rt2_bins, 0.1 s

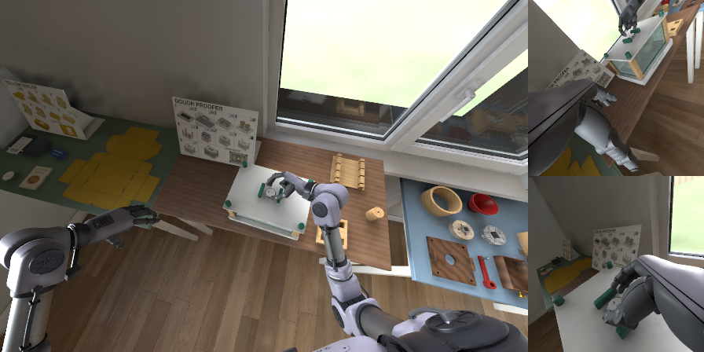R 452 -122 1090, 7 78 -63, 100 -8 2, 40, tips 16 19 124, 23 73 125, 5 74 125, -12 43 55, -28 40 50. L 434 339 1114, 0 0 -100, -50 87 0, 96, tips 15 12 123, 26 -105 124, 5 -106 125, -16 -106 122, -40 -102 103. Base. Head -17 63. Camera 220 -19 1703, 43 -13 -89, -30 -95 0

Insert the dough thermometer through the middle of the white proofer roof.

0 128 128 148 128 128 128 111 128 128 128 128 128 128 128 128 128 128 127 130 128 127 130 128 128 128 128 128 128 0 128 128 128 128 128 128 128 128 128 128 128 128 128 128 128 128 128 128 128 128
